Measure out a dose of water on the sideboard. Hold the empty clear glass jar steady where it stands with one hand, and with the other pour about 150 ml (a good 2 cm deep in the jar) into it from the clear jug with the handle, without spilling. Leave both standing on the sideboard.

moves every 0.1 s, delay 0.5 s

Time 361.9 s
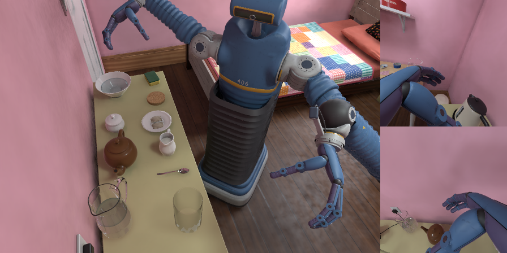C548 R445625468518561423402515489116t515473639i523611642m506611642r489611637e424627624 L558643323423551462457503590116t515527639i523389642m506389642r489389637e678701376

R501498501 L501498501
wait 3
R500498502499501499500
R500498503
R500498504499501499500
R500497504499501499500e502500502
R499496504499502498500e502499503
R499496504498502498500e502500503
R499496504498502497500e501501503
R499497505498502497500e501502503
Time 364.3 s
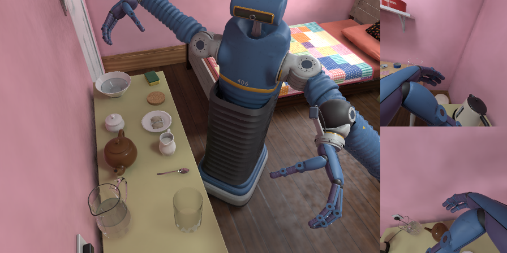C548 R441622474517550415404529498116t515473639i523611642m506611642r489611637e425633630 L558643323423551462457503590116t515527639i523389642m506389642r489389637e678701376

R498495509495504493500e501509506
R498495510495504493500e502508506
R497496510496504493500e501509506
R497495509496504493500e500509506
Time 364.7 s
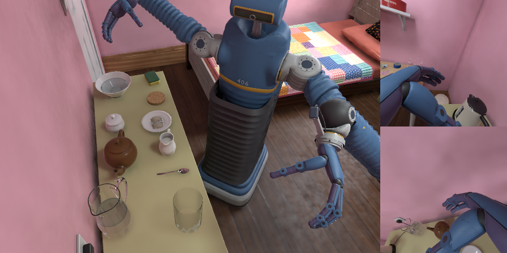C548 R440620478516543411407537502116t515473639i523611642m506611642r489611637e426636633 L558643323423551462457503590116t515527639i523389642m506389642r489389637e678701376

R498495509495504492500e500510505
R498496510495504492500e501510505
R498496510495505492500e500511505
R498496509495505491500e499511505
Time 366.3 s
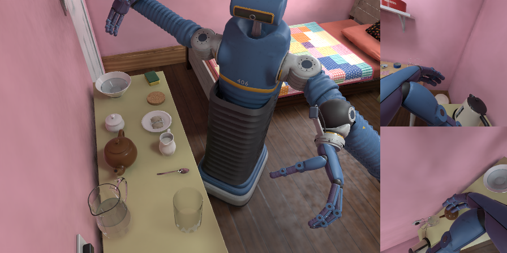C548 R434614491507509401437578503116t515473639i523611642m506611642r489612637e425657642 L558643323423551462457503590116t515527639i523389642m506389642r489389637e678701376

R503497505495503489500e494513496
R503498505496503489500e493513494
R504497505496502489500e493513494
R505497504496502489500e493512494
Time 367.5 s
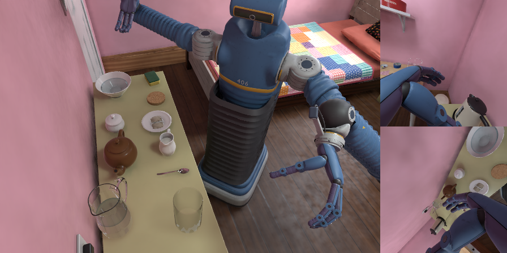C548 R435611497494488401479597490116t515473639i523611642m506611642r489612637e420673639 L558643323423551462457503590116t515527639i523389642m506389642r489389637e678701376

R509497502498501489500e494505492
R510496502498501489500e494503491
R510496501499501490500e493502491
R511496501499501490500e493501490
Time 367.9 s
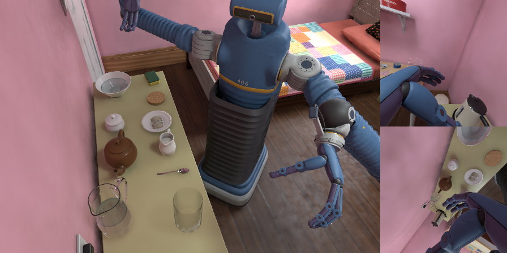C548 R438610498490485402497599486116t515473639i523611642m506611642r489612637e417676635 L558643323423551462457503590116t515527639i523389642m506389642r489389637e678701376

R511496501499501490500e494500491
R512496501499501490500e494500491
R512496501500500491500e493499491
R512496501500500491500e494498491
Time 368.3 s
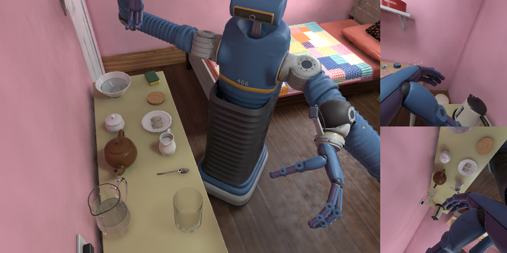C548 R441609499486484402512598482116t515473639i523611642m506611642r489612637e415678632 L558643323423551462457503590116t515527639i523389642m506389642r489389637e678701376

R512495501500501491500e495497492
R513496502501501491500e496495493
R513496502501501491500e496495493
R513496499501501492500e495493492
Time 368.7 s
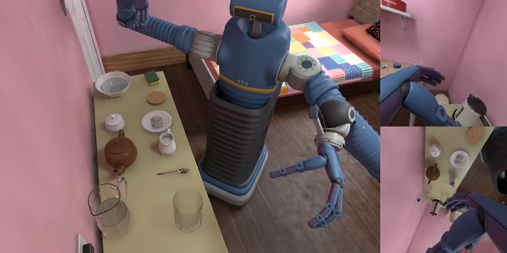C548 R445609499482485403526595481116t515473639i523611642m506611642r489612637e412678628 L558643323423551462457503590116t515527639i523389642m506389642r489389637e678701376

R511500483503501497500e490484481
R508504462506500506500e487472470
R506510447508499512500e486465465
R507512445508498515500e489462463
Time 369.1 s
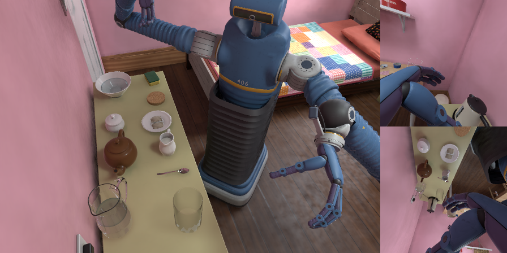C548 R449608499479489403538591481116t515473639i523611642m506611642r489612637e410677624 L558643323423551462457503590116t515527639i523389642m506389642r489389637e678701376

R508515446508498515500e490464461 L502500501
R510515448508498516500e491464459
R511517451507498516500e494466459 L502498501
R512519453507497516500e496468458
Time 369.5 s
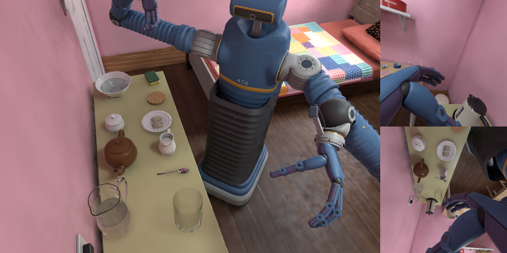C548 R452609489478495403538592486116t515473639i523611642m506611642r489612637e406670616 L558643323423551462457503590116t515527639i523389642m506389642r489389637e678701376

R512520454507497516500e498468459
R513521456507497516500e500468459
R513522459506497516500e502471460
R514523461506497516500e504471460
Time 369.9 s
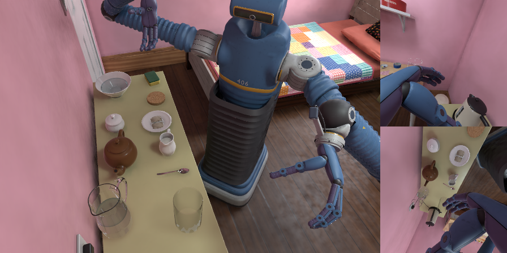C548 R455617466482502402517599499116t515473639i523611642m506611642r489612637e402655601 L558643323423551462457503590116t515527639i523389642m506389642r489389637e678701376

R514523463506497516500e505473459
R514523465506496516500e506475459
R514525468506496516500e508477460
R514524470505496516500e509477462
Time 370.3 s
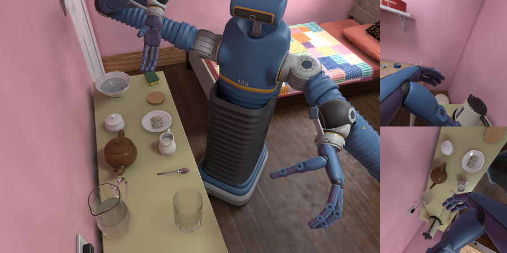C548 R460626446485508402494599509116t515473639i523611642m506611642r489612637e401641584 L558643323423551462457503590116t515527639i523389642m506389642r489389637e678701376

R514524472505496515500e510479462
R514523474505495515500e512480462
R514525476505495515500e513481463
R513524478505495515500e514482464
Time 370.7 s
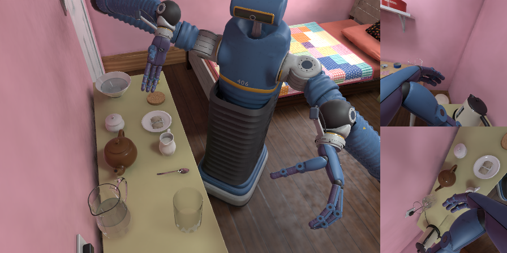C548 R466637430488514402471594517116t515473639i523611642m506611642r489612637e403629568 L558643323423551462457502590116t515527639i523389642m506389642r489389637e678701376

R513523479505496514500e514484464
R512523481504496514500e515486464
R512523483504495514500e515487467
R511522484504495513500e516487469
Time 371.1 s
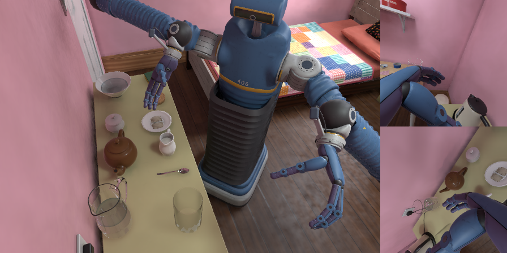C548 R471648418490519402449583521116t515473639i523611642m506611642r489612637e407620552 L558643323423551462457502590116t515527639i523389642m506389642r489389637e678701376

R511521486504495513500e516488469
R510520487503495513500e516490470
R510520488503495512500e516491471
R509520489503495512500e516492472
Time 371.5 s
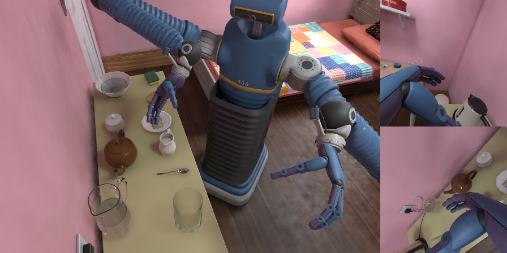C548 R477659408492524403431569523116t515473639i523611642m506611642r489612637e413613538 L558643323423551462457502590116t515527639i523389642m506389642r489389637e678701376

R509518490503495511500e516492474
R508517492503495511500e516493476
R508517493503496511500e515494476
R507516493503496510500e516496476
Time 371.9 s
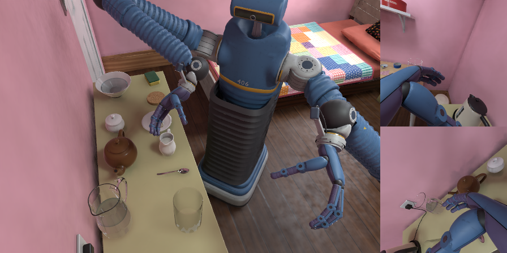C548 R482668401494528404418553520116t515473639i523611642m506611642r489612637e420607526 L558643323423551462457502590116t515527639i523389642m506389642r489389637e678701376

R507515494502496509500e515496478
R506514495502496509500e514496479
R506513496502496509500e514497480
R505512496502496508500e514498481
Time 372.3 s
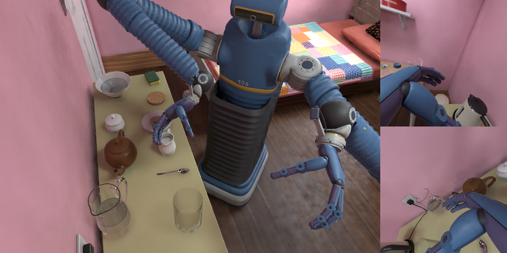C548 R485677397497532405409538516116t515473639i523611642m506611642r489612637e427603516 L558643323423551462457502590116t515527639i523389642m506389642r489389637e678701376

R505511497502496507500e513499483
R504509497502497507500e512498484
R504509498501497507500e512499484
R504509498501497506500e511500485
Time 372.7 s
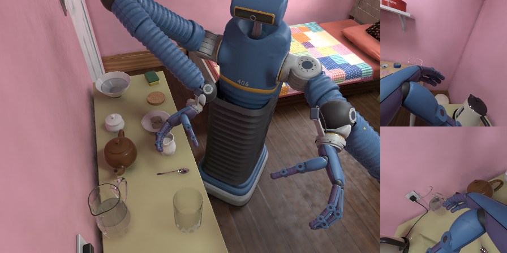C548 R488684394498535406404524512116t515473639i523611642m506611642r489612637e433600508 L558643323423551462457502590116t515527639i523389642m506389642r489389637e678701376

R503508498501497505500e509500487
R503506499501497505500
R502505500501498504500
R502505500501498504500
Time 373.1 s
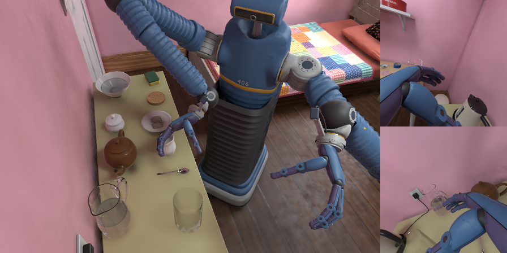C548 R490689392498538407401513507116t515473639i523611642m506611642r489612637e438599502 L558643323423551462457502590116t515527639i523389642m506389642r489389637e678701376

R502504499501498503500
R502503500501499502500e508500492
R501501501500499502500
R501500501
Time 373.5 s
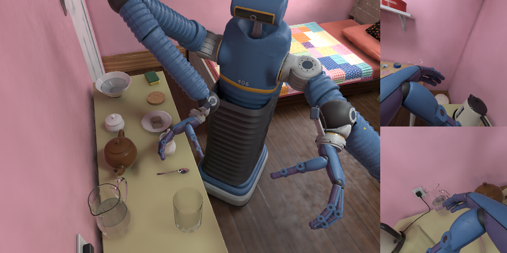C548 R492693390499539408400505503116t515473639i523611642m506611642r489612637e442598497 L558643323423551462457502590116t515527639i523389642m506389642r489389637e678701376

R500500501500500501500
hold
hold
hold
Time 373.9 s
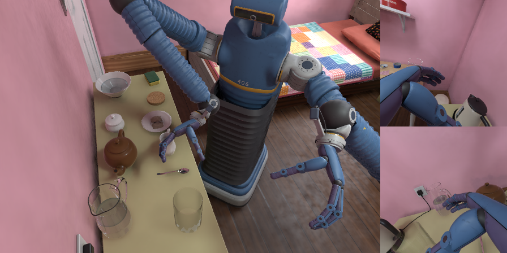C548 R493696390500541409400501501116t515473639i523611642m506611642r489612637e444597495 L558643323423551462457502590116t515527639i523389642m506389642r489389637e678701376

hold
hold
R500497502
hold
R499497503
R499498502
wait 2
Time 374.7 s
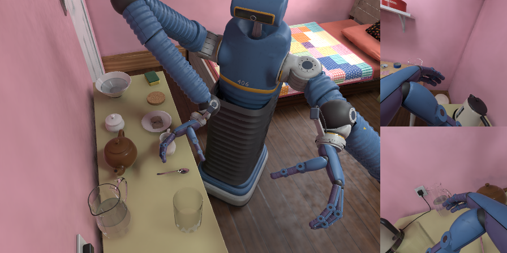C548 R493696390499541409400500501116t515473639i523611642m506611642r489612637e446597494 L558643323423551462457502590116t515527639i523389642m506389642r489389637e678701376

R500503500499500500500 L487500504500502499500
R501508499497500500500 L474502506500504499500
R501514499496500500500 L459506508500507498500
R501517499495500500500e503516478 L450508509500508497500e466504489
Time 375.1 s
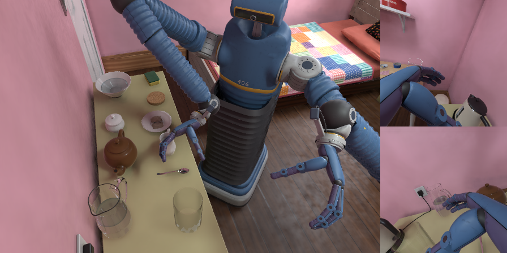C548 R493696390499541409400500501116t515473639i523611642m506611642r489612637e445597495 L558643323423551462457502590116t515527639i523389642m506389642r489389637e678701376

R501519500495500500500e503517477 L446509511500509497500e463503489
R501518501495500500500e502519478 L447509511501508497500e462504490
R502519501496500500500e501520478 L447511511501508497500e461506492
R502519499496500500500e502520478 L447512511500508498500e461506494
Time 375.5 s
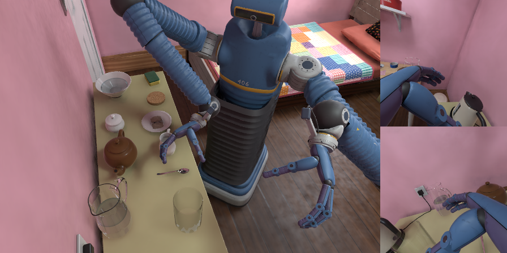C548 R493698389499538408400500501116t515473639i523611642m506611642r489612637e445599492 L551645324422552465461503592116t515527639i523389642m506389642r489388637e673702374

R501519498496500500500e502520479 L447513511500509498500e462507495
R501519498497500500500e502521480 L447514510500509497500e462507496
R500518497497500500500e502521481 L447515510500508497500e462506497
R500517496497500500500e500523482 L448516510500508498500e463506498
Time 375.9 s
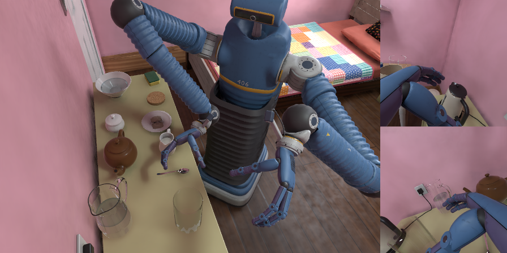C548 R494706389500532405400500500116t515473639i523611642m506611642r489612637e446605484 L529650329421556476473503596116t515527639i523389642m506389642r489388637e658703370

R500516495497500500500e492529485 L449518510501509498500e463508500
R500513494e485533490 L449518510501509497500e463508501
R500509495e488526493 L449518510500509497500e463506502
R500506497e495516494 L449521510500509497500e464507503
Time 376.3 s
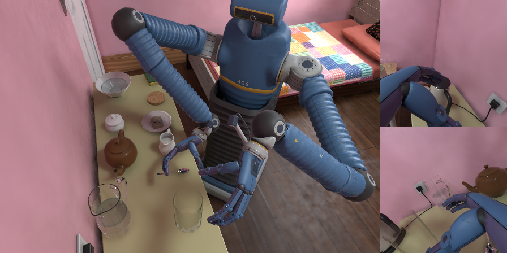C548 R495715387500528404400500500116t515473639i523611642m506611642r489612637e447613476 L506656333421560486485504599116t515527639i523389642m506389642r489388637e642704367

R500502499e499507496 L451522510500510497500e465507504
Re500504498 L452524510500510497500e466508505
L453527508501511497500e467508506
L455530508501512496500
